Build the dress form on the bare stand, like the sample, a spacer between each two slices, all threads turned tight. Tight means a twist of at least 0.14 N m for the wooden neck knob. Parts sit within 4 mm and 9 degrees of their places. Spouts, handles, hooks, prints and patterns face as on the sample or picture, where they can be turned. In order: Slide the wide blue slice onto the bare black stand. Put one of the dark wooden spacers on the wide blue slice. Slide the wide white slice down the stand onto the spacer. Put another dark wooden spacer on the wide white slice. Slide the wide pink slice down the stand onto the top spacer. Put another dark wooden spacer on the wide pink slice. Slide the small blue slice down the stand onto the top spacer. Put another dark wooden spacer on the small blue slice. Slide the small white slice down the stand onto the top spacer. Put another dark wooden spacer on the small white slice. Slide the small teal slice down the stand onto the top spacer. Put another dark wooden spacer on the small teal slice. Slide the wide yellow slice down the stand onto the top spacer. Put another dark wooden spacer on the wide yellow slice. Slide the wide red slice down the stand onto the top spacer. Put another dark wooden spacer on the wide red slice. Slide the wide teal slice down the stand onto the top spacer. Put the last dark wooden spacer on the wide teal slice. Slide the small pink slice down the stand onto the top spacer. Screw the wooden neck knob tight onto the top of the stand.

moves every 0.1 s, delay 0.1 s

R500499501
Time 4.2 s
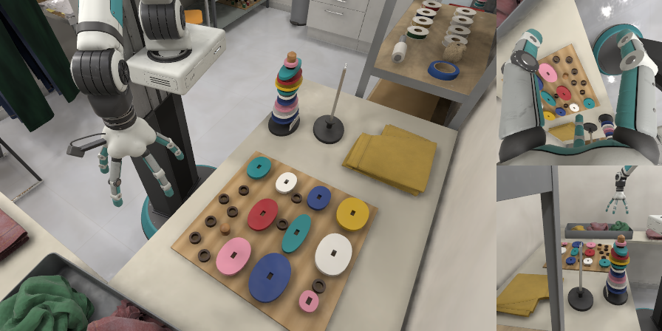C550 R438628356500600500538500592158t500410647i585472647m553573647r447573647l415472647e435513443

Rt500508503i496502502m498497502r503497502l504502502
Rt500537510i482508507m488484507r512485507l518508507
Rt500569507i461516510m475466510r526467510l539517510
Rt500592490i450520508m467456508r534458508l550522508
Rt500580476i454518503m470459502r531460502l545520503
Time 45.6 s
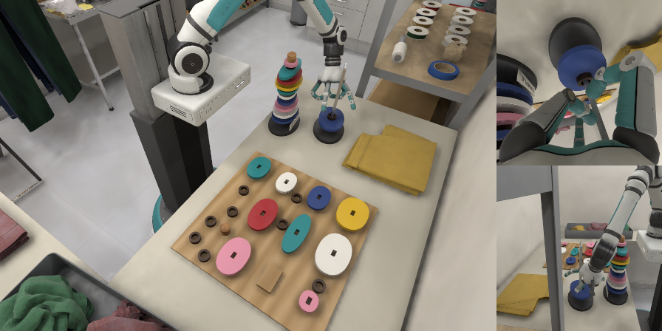C550 R581681485503587451513451414134t500528601i526492608m558580642r442580642l474492608e509557491

R497449511
R497447507
R498447502
R499447497
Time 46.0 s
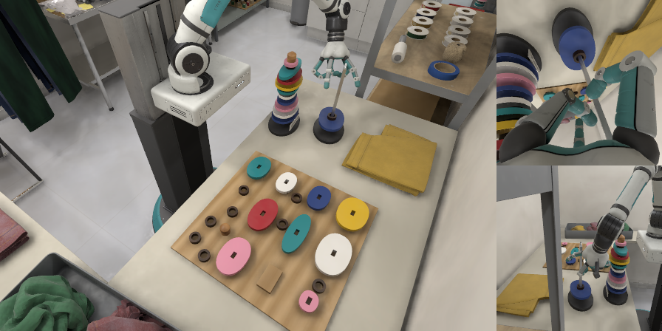C550 R580658489503587451513452414134t500528600i526492608m558580642r442580642l474492608e499549489

R501450487500501501500
R502453477501503501500
R503462466503505500500
R503472457504506500500
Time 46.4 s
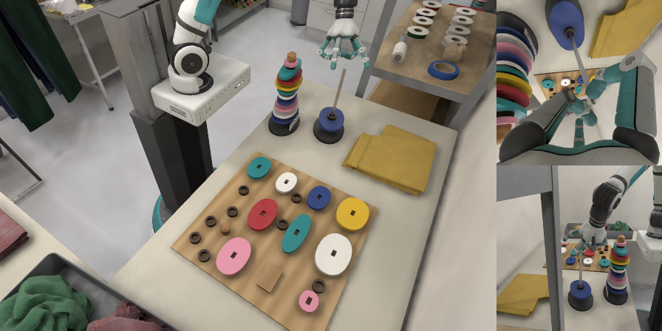C550 R580637482501588453511453412134t500528600i526492608m558580642r442580642l474492608e491543484

R503484450504507500500
R502493447504508500500
R501501447505509500500
R499506448505509499500
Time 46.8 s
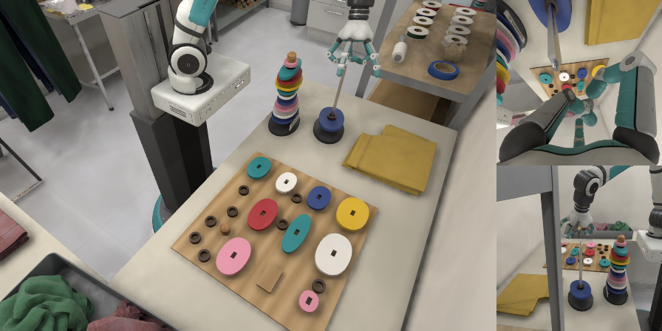C550 R582632460496591460501460409134t500528600i526492608m558580642r442580642l474492608e489540475

R496511448505508499500
R494515450505508499500
R492519451504509498500
R492521452504509498500
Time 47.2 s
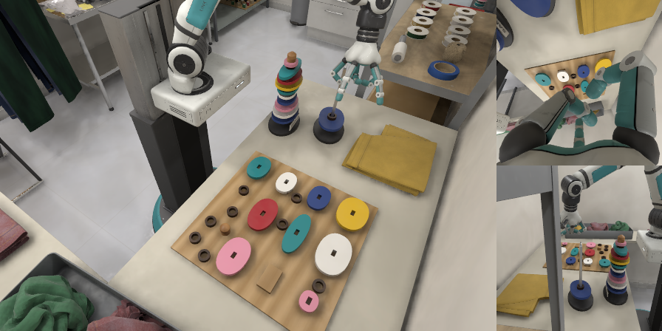C550 R580638438492595468488467406134t500528600i526492608m558580642r442580642l474492608e490541467

R492520452505508498500
R492520452505508498500
R491520451505509498500
R491519451504509498500
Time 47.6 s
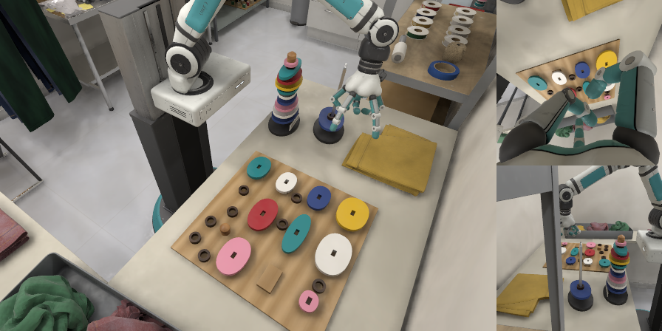C550 R577648417491597477475475406134t500528600i526492608m558580642r442580642l474492608e493543458

R492519451504508497500
R493519451504508497500
R492519451504509497500
R493519452504509497500
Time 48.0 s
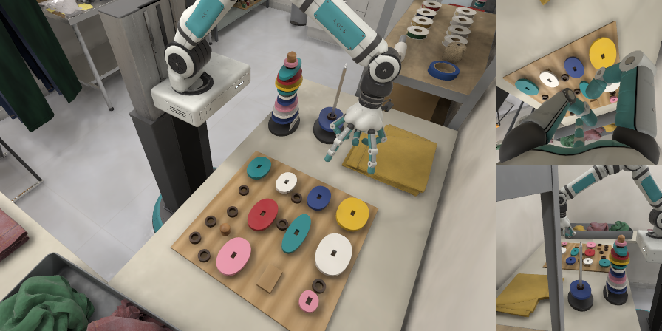C550 R574657395492599485461483409134t500528600i526492608m558580642r442580642l474492608e497548447

R493520452504508497500
R493522452504508497500
R493524453504508497500
R494526455503506497500
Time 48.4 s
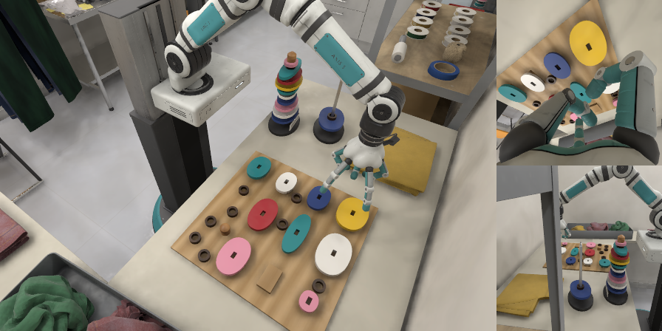C550 R572667374494600493449491414134t500528600i526492608m558580642r442580642l474492608e501557434

R494530459501504497500
R495533464500502498500
R496533474500501499500
R497531483
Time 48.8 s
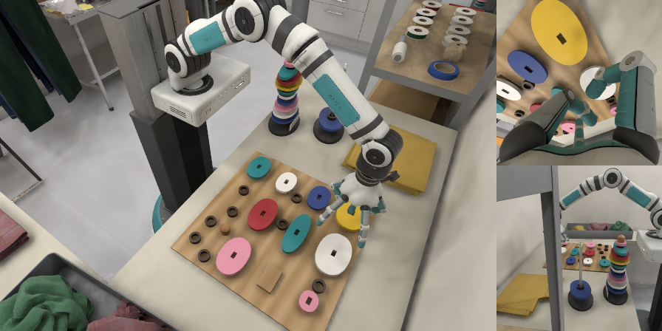C550 R570681356497600496444495417134t500528600i526492608m558580642r442580642l474492608e504569421

R498523492
R499515497
R499507500
hold
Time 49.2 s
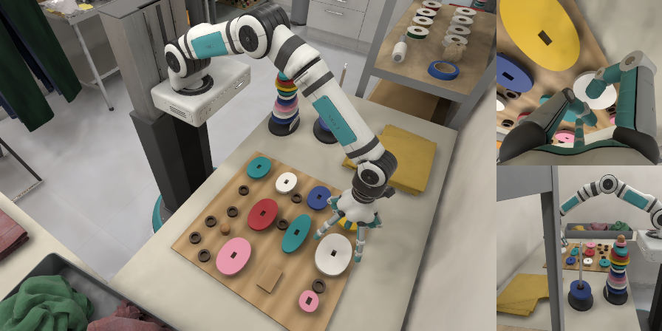C550 R569690353497600496444495417134t500528600i526492608m558580642r442580642l474492608e506577416

hold
hold
hold
hold
hold
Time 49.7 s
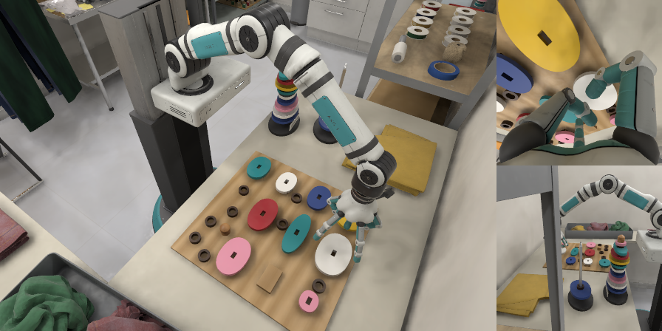C550 R569691353497600496444495417134t500528600i526492608m558580642r442580642l474492608e506577416

hold
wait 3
R500504501
R500510501
R500517501
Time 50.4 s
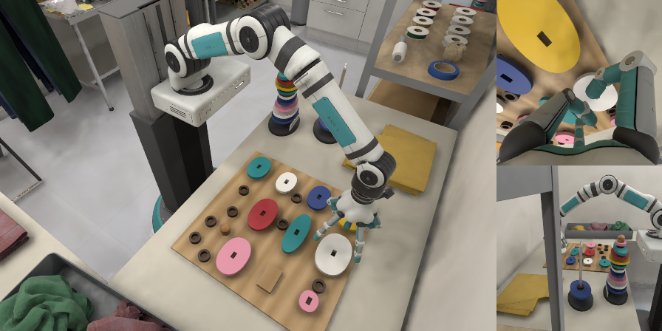C550 R569692353497600496444495417134t500528600i526492608m558580642r442580642l474492608e507577416

R500520501
R499517501
R498513500
R499509500
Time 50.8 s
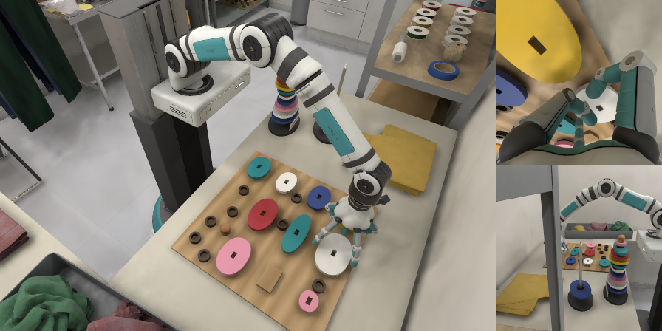C550 R570700354497600496444495417134t500528600i526492608m558580642r442580642l474492608e508581415

R499507500
R499504500
hold
hold
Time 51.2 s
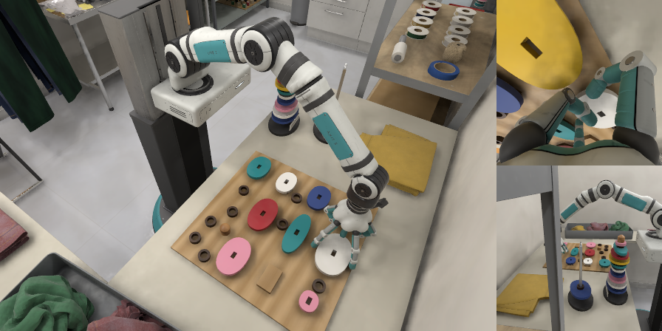C550 R569703353497600496444495417134t500528600i526492608m558580642r442580642l474492608e509584414

hold
Rm494492504r506493504
hold
Rm494492504r505493503
Rm494493503r504494502
Rm493492503r505494502
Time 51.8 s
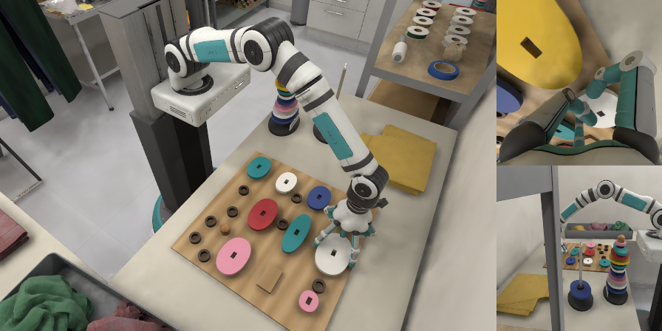C550 R569703353497600496444495417125t500528600i526492608m554574645r445575645l474492608e509584414

Rm492492503r507494502
Rm490493503r510494503
Rm488494503r513494503
Rm485496503r516495503
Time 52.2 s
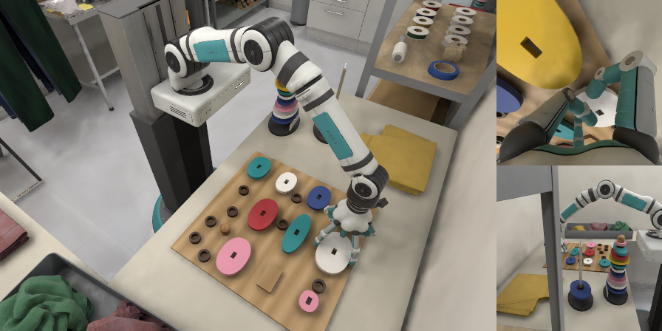C550 R569703353497600495444495417119t500528600i526492608m553568646r446569646l474492608e509583414

hold
hold
R499494500m497502500r503502501
R499487500m495504500r505503501
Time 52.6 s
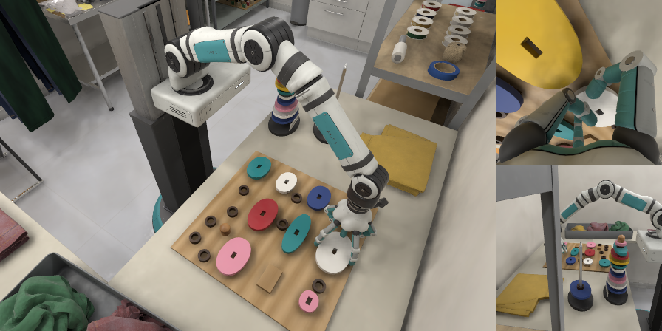C550 R569703353497600495444495417117t500528600i526492608m553568646r447568646l474492608e509583414

R499480501m493505500r508504502
R499475503m490504501r512502502
R500467510500499500500m488502502r515499503
R500461519m485498503r517496503
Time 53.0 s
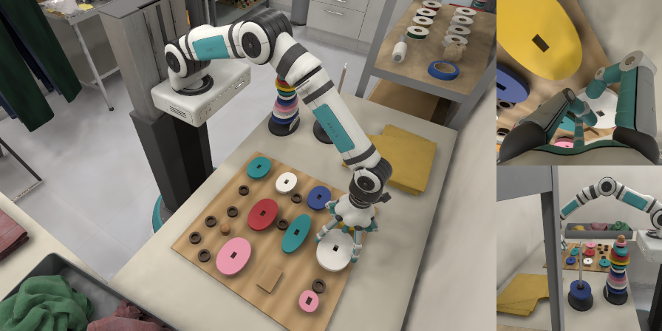C550 R570695354497600496444495417123t500528600i526492608m553573645r446573646l474492608e507579416

R501460528500498500500
R502462535500497501500
R502464539500497501500
R501466541500497500500m494491503r502495501
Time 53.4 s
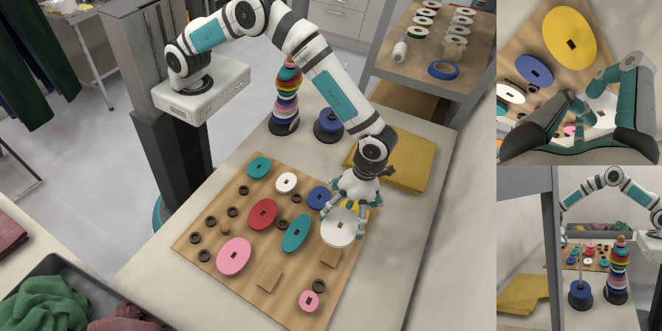C550 R570679365497600495447495415123t500528600i526492608m554574645r448572646l474492608e504565425

R501468542501497500500m493489504r503494501
R502470542501497500500m491487505r504494501
R502471543501496500500m488489504r508496502
R502471544500496501500m486495503r511499502
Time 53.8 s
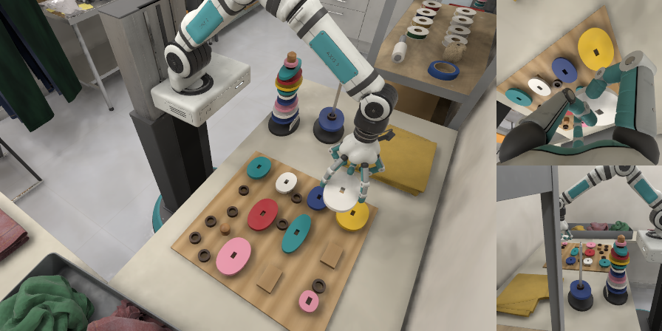C550 R572665384498600495451495413116t500528600i526492608m553566647r446567646l474492608e499553437

R502472545500496501500m486501501r514501503
R502474545501496500500
R501474545501497500500
R502474545500497500500
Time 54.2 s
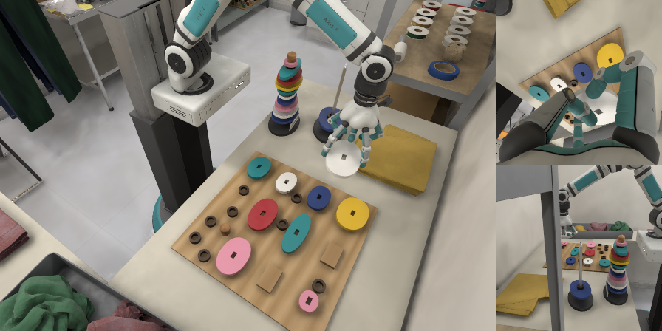C550 R573653404498600495457495410116t500528600i526492608m551564648r446570646l474492608e493545448

R502474545500496500500
R502475545501496500500
R502476545501497500500
R502476546501497500500m498508499r506498501
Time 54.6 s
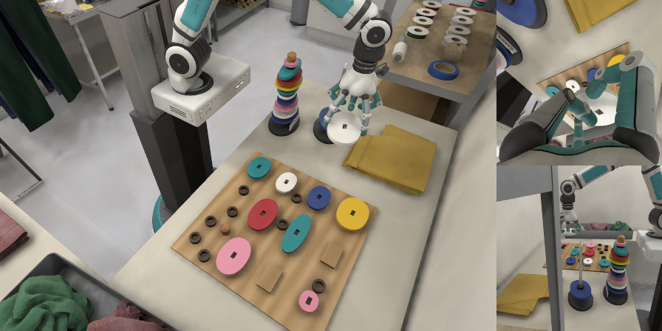C550 R575642425498600495461495408117t500528600i526492608m552565647r446570646l474492608e486540457

R502476546501496500500m497512498r509498502
R503477546500496500500m495513498r513497502
R503478547500496500500m492509499r515497503
R503479547501496500500m488500502r516497503
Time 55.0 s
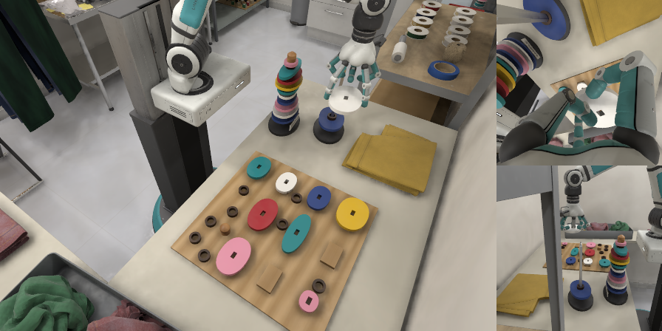C550 R577632445499600495466495406123t500528600i526492608m554576644r448569646l474492608e482537464

R504480547501497500500m486495504r515499503
R505482548500497500500
R506485549500497500500
R507488549501497500500
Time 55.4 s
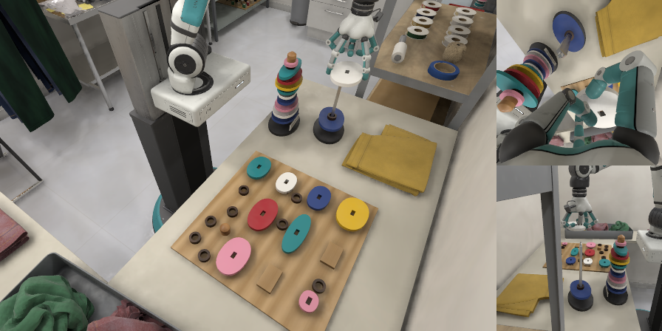C550 R579623467499600495472495404123t500528600i526492608m555579643r450568647l474492608e481537470

R510494548501498500500
R512501546
R512511536
R510518524
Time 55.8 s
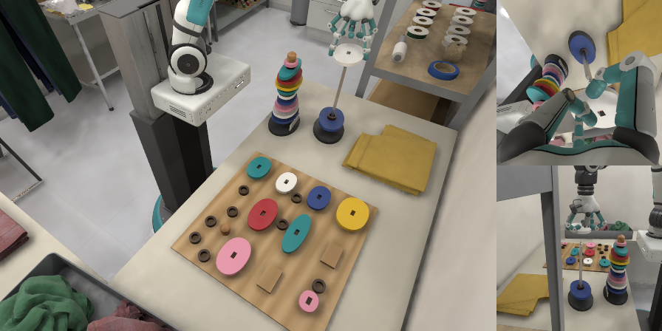C550 R584621488499600495474495403123t500528600i526492608m555579643r449569647l474492608e486539475

R505518512
R500514503
R498506500
hold
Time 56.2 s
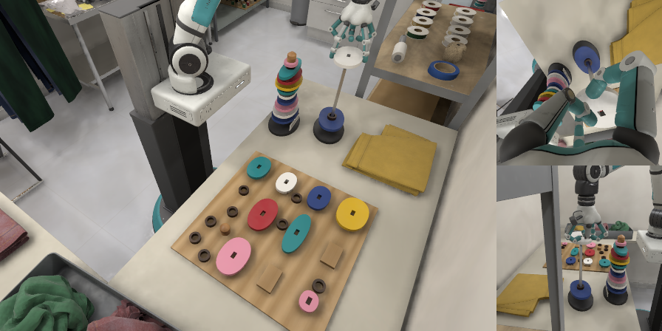C550 R587629495498600495474495403123t500528600i526492608m555579643r450568647l474492608e491542478

hold
R499499499
hold
hold
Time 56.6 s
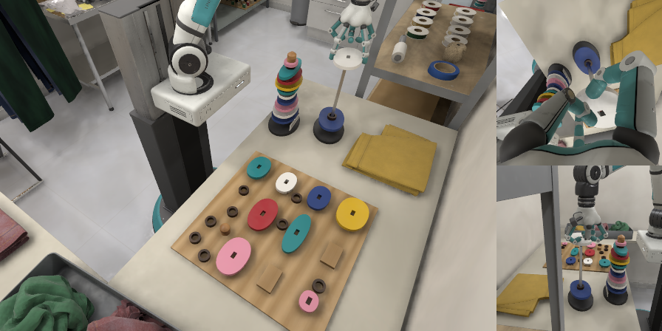C550 R587629495499600496474495403123t500528600i526492608m555579643r450568647l474492608e491542478

hold
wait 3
R497498499
hold
hold
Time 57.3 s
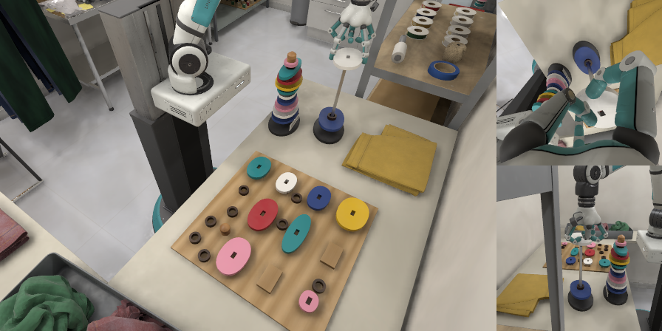C550 R587629495499600496474495403123t500528600i526492608m555579643r450568647l474492608e491541478

R499499500
hold
R498500500500498501500
R497500500500497501500
R496500500501497501500
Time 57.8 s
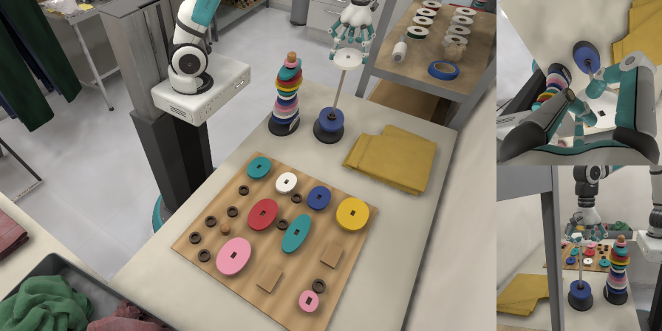C550 R587629495498600496476495403123t500528600i526492608m555579643r450568647l474492608e491542478

R496500500501497501500
R497501500501498501500
R497501501500498502500
R497503501500497502500
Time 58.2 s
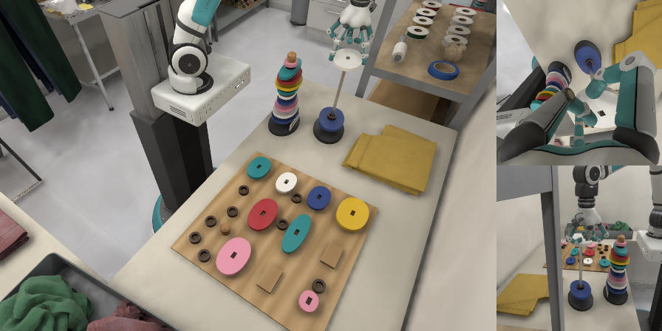C550 R586630495497600497480496402123t500528600i526492608m555579643r450568647l474492608e491542478

R497505500
R497506499500499500500
R498507500
R498509500
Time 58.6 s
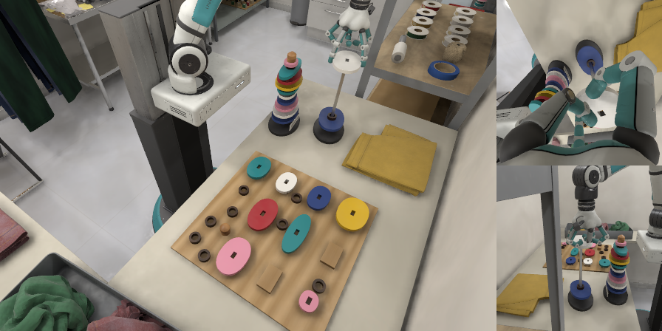C550 R586633496495600497483496402123t500528600i526492608m555579643r450568647l474492608e492542478

R498509500
R499508499
R499511500
R499518500
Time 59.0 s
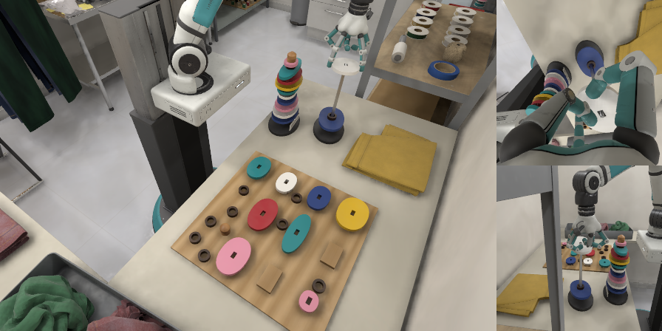C550 R585637496495600497483496402124t500528600i526492608m555579643r449569647l474492608e493543478

R499526501
R499535501
R499539501
R498541501
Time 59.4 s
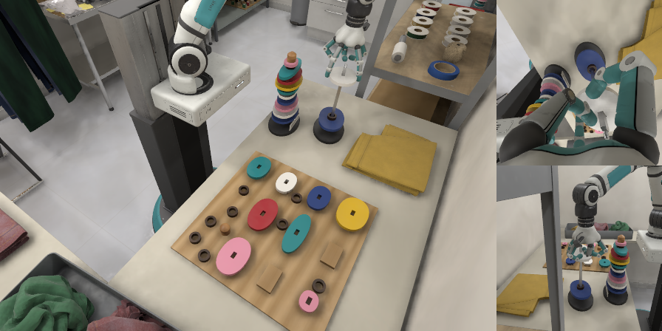C550 R586648495495600496483496402125t500528600i526492608m554580643r449571646l474492608e497545479

R498540501
R499541501
R499541500
R499540500
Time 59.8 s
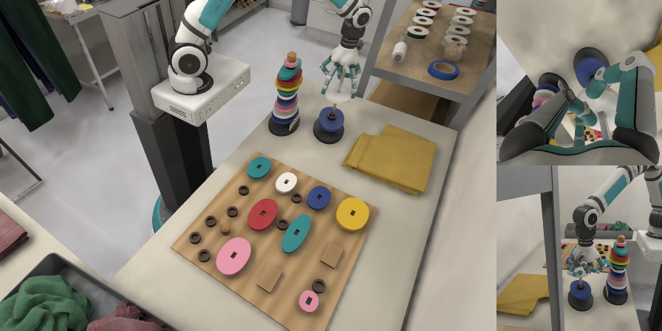C550 R585666496495600496483496402125t500528600i526492608m555580643r449571646l474492608e504550480

R499538501
R498531501
R498523500
R499515500
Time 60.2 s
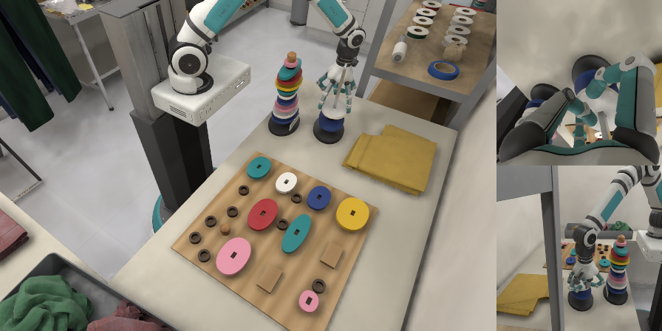C550 R585683496494600497483496402125t500528600i526492608m555580643r449571647l474492608e511556482

R499509501
R499503501
R499500500
hold
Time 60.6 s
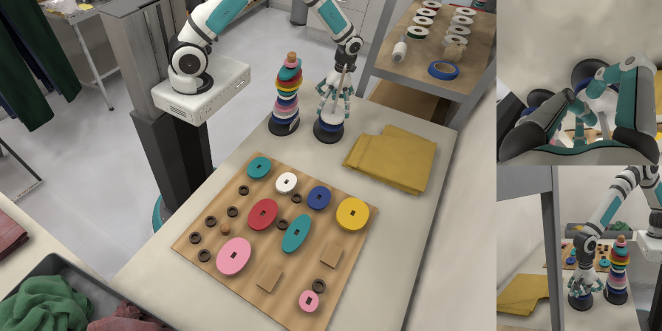C550 R585688496495600497483496402125t500528600i526492608m555580643r449571647l474492608e513558482

hold
hold
Rm508510492r491513493
Rm509511491r490513492
